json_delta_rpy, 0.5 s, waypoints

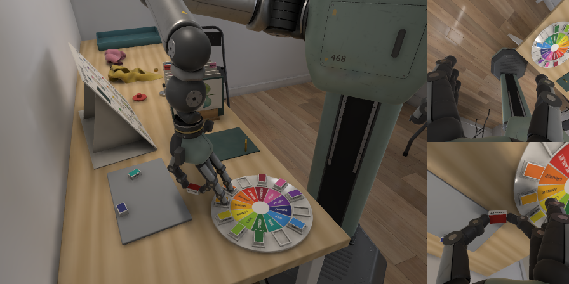R 511 -241 64, 1 0 -100, -20 98 -1, 26, tips 0 -23 145, 23 81 144, 0 21 146, -23 84 142. L 442 199 319, 0 0 -100, 0 -100 0, 126, tips 0 76 145, 23 -74 147, 0 -74 147, -23 -74 147. Base. Camera 886 87 515, -68 -48 -56, -56 83 -3

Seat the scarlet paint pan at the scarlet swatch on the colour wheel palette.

{"right": {"position": {"x": -63.7, "y": 35.0, "z": -0.9}, "rotation": {"roll": 0.4, "pitch": 0.1, "yaw": -21.7}, "grip": 0.10, "thumb": {"thumb_x": 0.0, "thumb_y": 6.5, "thumb_z": -2.4}, "index": {"index_x": 0.0, "index_y": -3.8, "index_z": 1.7}, "middle": {"middle_x": 0.0, "middle_y": -9.9, "middle_z": -3.2}, "ring": {"ring_x": 0.0, "ring_y": -6.1, "ring_z": 2.7}}, "left": {"position": {"x": 0.3, "y": 0.1, "z": -0.2}, "rotation": {"roll": 0.0, "pitch": -0.1, "yaw": 0.0}}, "base": {"forward": 0.0, "left": 0.1, "turn_left": 0.0}}
